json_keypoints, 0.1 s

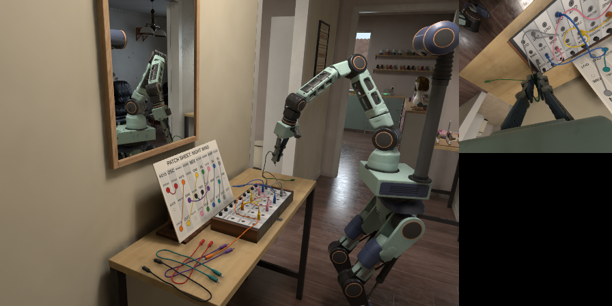R 526 32 1019, 21 -20 -96, 68 74 0, 11. Base. Camera 622 1502 1450, 8 -96 -28, -99 -9 3
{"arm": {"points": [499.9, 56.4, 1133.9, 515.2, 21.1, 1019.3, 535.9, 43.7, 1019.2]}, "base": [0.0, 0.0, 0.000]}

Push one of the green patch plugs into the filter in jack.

{"arm": {"points": [511.8, 97.6, 1103.4, 545.3, 62.7, 993.2, 556.7, 79.1, 993.3]}, "base": [-0.1, 0.2, 0.000]}
